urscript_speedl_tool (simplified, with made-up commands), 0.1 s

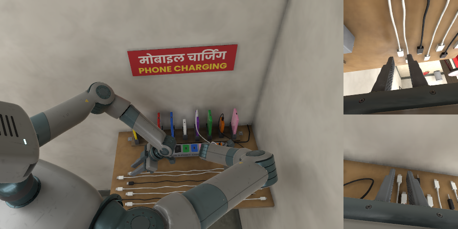R 326 1075 593, 85 52 2, 3 0 -100, 28. L -243 1074 580, -67 74 -2, 3 0 -100, 32. Base. Camera 1962, -4 76 65, 100 6 0

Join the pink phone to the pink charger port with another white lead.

right: speedl(in_tool([-0.037, -0.008, 0.048, 0.00, 0.07, 0.00]), a=5)
right: rq_move(217)
left: speedl(in_tool([0.033, 0.006, 0.061, 0.05, -0.01, 0.07]), a=5)
left: rq_move(210)
set_base([0.000, 0.000, 0.00])
